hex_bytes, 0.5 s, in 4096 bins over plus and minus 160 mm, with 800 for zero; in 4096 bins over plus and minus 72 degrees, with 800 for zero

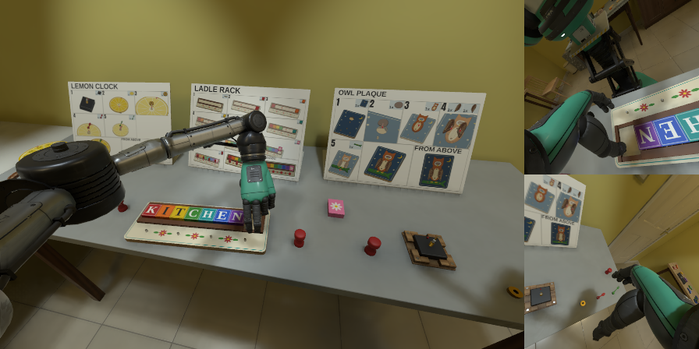R 474 224 183, 0 100 -1, 84 1 54, 96, tips 15 -12 123, 21 106 124, 4 106 125, -13 107 122, -28 104 102. L -38 420 355, -1 100 -1, -12 1 99, 69, tips 15 -5 124, 23 -89 125, 6 -89 125, -10 -40 66, -21 -40 59. Base. Head 11 32. Camera 494, -2 63 77, 100 3 0

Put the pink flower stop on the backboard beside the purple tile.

8008008008008008000008008008008008008008008008008008008008008008005188867A77F87FA39A408800800800800800800800800800800800800800800800800800800800800
